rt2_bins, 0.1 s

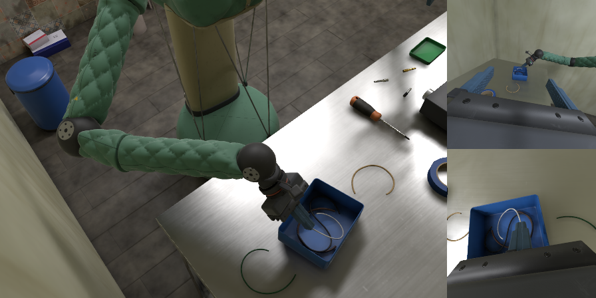R 905 -243 930, 63 28 -73, 41 -91 0, 0. L 716 308 1179, 37 -93 -7, -93 -36 -11, 110. Camera 1199 -559 1869, -52 22 -83, 50 86 -8

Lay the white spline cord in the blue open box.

0 128 125 120 127 129 128 254 128 128 128 128 128 128 0
